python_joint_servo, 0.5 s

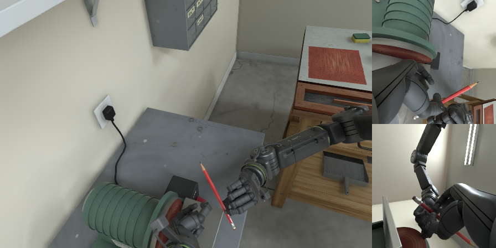R joints 0 45 -26 116 -16 33 16, 441 -88 188, 77 63 -14, -35 58 73, 0, tips 15 32 90, 15 48 91, 6 37 57, -9 35 50, -18 34 45. L joints 80 31 -91 95 115 -38 87, 485 -82 221, -45 -88 -15, -62 19 76, 10, tips 14 -23 91, 14 -56 91, 6 -37 63, -9 -34 56, -18 -33 50. Torso joints 812. Camera 431 153 719, 19 -66 -72, -98 -20 -8
right.servo_j([0.006, 0.782, -0.460, 2.017, -0.283, 0.582, 0.278])
right.gripper.move(0.000)
right.move_thumb(0.015, 0.032, 0.090)
right.move_index(0.015, 0.048, 0.091)
right.move_middle(0.006, 0.037, 0.057)
right.move_ring(-0.009, 0.035, 0.050)
right.move_little(-0.018, 0.034, 0.045)
left.servo_j([1.403, 0.548, -1.583, 1.666, 2.002, -0.664, 1.512])
left.gripper.move(0.010)
left.move_thumb(0.014, -0.023, 0.091)
left.move_index(0.014, -0.056, 0.091)
left.move_middle(0.006, -0.037, 0.063)
left.move_ring(-0.009, -0.034, 0.056)
left.move_little(-0.018, -0.033, 0.050)
torso.move(0.812)

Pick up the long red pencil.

right.move_thumb(0.015, 0.035, 0.089)
right.move_index(0.016, 0.046, 0.090)
right.move_little(-0.017, 0.034, 0.045)
left.servo_j([1.353, 0.475, -1.522, 1.604, 2.057, -0.738, 1.348])
left.gripper.move(0.011)
left.move_index(0.015, -0.056, 0.091)
left.move_ring(-0.009, -0.033, 0.056)
left.move_little(-0.017, -0.032, 0.050)
